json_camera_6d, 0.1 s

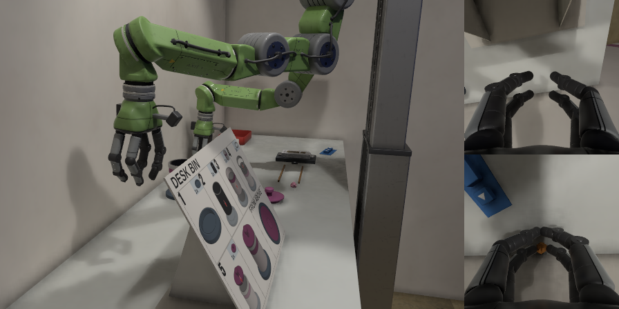R -122 8 1672, -11 95 28, -22 25 -94, 0, tips 18 -7 144, 18 5 143, -18 15 147, -18 -16 147. L -186 39 836, -7 96 27, -42 22 -88, 26, tips 19 21 146, 18 -21 147, -18 -21 147, -18 21 146. Base. Camera 465, 2 -97 -26
{"right": {"position": [-0.122, 0.008, 1.672], "rotation": [0.969, 0.166, -0.183, -0.221, 0.249, -0.943], "gripper": 0.000, "thumb": [0.018, -0.007, 0.144], "index": [0.018, 0.005, 0.143], "middle": [-0.018, 0.015, 0.147], "ring": [-0.018, -0.016, 0.147]}, "left": {"position": [-0.186, 0.039, 0.836], "rotation": [0.905, 0.175, -0.387, -0.420, 0.221, -0.881], "gripper": 0.026, "thumb": [0.019, 0.021, 0.146], "index": [0.018, -0.021, 0.147], "middle": [-0.018, -0.021, 0.147], "ring": [-0.018, 0.021, 0.146]}, "base": [0.000, 0.000, 0.000]}

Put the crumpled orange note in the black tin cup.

{"right": {"position": [-0.122, -0.005, 1.653], "rotation": [0.969, 0.164, -0.184, -0.221, 0.248, -0.943], "gripper": 0.000, "thumb": [0.018, -0.004, 0.142], "index": [0.018, 0.000, 0.140], "middle": [-0.018, -0.001, 0.140], "ring": [-0.018, 0.001, 0.140]}, "left": {"position": [-0.185, 0.039, 0.836], "rotation": [0.905, 0.175, -0.387, -0.420, 0.221, -0.881], "gripper": 0.026, "thumb": [0.019, 0.020, 0.146], "index": [0.018, -0.022, 0.147], "middle": [-0.018, -0.021, 0.147], "ring": [-0.018, 0.022, 0.147]}, "base": [0.000, 0.000, 0.000]}
